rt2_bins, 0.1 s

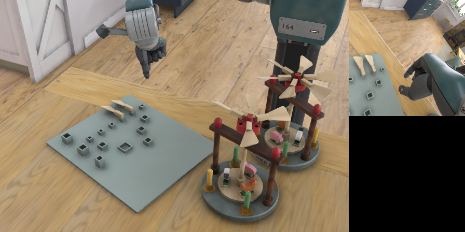R 390 -347 209, -3 4 -100, -94 -35 2, 10, tips 16 29 125, 16 65 126, 7 43 74, -10 40 66, -21 39 59. Base. Camera 1322 144 869, -72 -32 -62, -40 92 0

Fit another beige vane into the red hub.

0 124 118 119 129 128 113 227 128 128 128 128 128 128 128 128 128 128 128 128 128 128 128 128 128 128
